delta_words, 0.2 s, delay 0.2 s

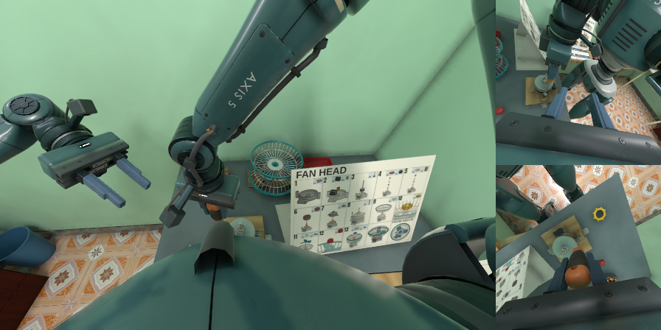R -75 364 182, 0 100 0, -97 0 23, 32. L -218 263 172, 75 48 -45, -38 -24 -89, 42. Base. Head -8 48. Camera 1370, 0 74 67, 100 0 0

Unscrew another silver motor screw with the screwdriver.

R right 1 down 6 ccw 20 close 32 L right 0 tipaway 0 B500500500
